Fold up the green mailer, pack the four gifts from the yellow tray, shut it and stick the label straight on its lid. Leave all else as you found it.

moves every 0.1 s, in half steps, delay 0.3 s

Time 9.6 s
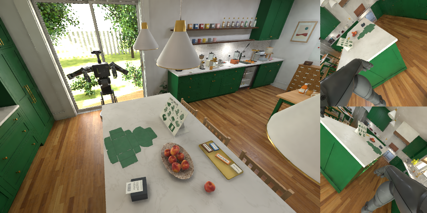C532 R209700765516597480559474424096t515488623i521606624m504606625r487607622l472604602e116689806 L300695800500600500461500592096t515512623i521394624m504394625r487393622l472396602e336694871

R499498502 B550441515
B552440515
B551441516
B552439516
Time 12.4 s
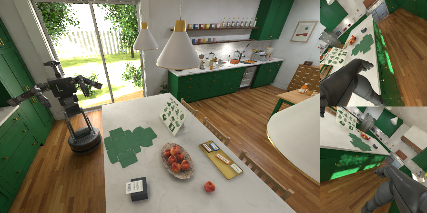C532 R177700576521597485578474443096t515488623i521606624m504606625r487607622l472604602e075689588 L254695635500600500438500578096t515512623i521394624m504394625r487393622l472396602e269694711

B518478506
B516481505
B514484504
B511487503
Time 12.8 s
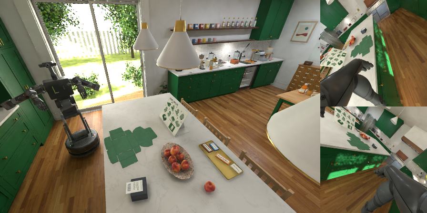C532 R176700561521597485579474444096t515488623i521606624m504606625r487607622l472604602e074689572 L253695622500600500436500577096t515512623i521394624m504394625r487393622l472396602e266694699

B509489503
B507492502
hold
B502498500
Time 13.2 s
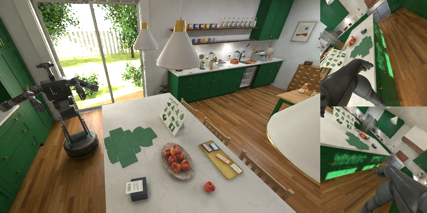C532 R176700554521597485580474445096t515488623i521606624m504606625r487607622l472604602e074689562 L252695615500600500435500576096t515512623i521394624m504394625r487393622l472396602e264694691

R500496506 B502498502
B504495505
B507491507
B511487510
